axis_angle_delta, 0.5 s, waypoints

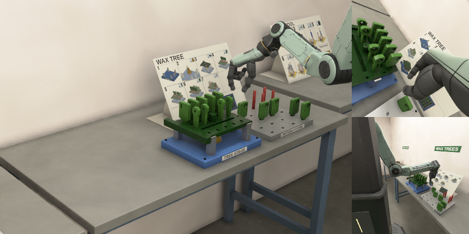R 261 -555 157, 8 -4 -100, 87 -49 9, 11, tips 19 35 149, 21 77 151, 8 53 89, -13 48 79. Base. Camera 1071 1332 863, -26 -89 -38, -96 28 2

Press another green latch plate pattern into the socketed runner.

position: -3.2 -3.8 -5.0; rotation: 0.03 0.05 -1.00 31.8; thumb: 0.0 0.0 -0.1; index: 0.0 0.0 0.0; middle: 0.0 0.0 0.0; ring: 0.0 0.0 0.0
base: 0.0 0.0 0.0
